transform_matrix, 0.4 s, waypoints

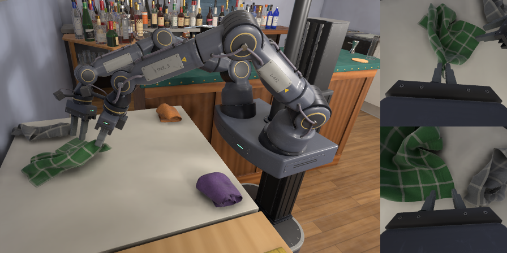R 730 -186 812, 28 19 -94, 57 -82 0, 40. L 663 -9 877, 40 -18 -90, -40 -91 0, 9. Base. Camera 685 681 1301, -37 -79 -49, -91 40 4
right matrix: 0.772 0.570 0.281 0.730 0.536 -0.822 0.193 -0.186 0.340 0.002 -0.940 0.812; gripper: 0.040
left matrix: 0.821 -0.405 0.403 0.663 -0.362 -0.914 -0.181 -0.009 0.442 0.003 -0.897 0.877; gripper: 0.009
base: 0.000 0.000 0.000

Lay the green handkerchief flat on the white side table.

right matrix: 0.772 0.570 0.281 0.730 0.536 -0.822 0.193 -0.185 0.341 0.002 -0.940 0.796
left gripper: 0.007
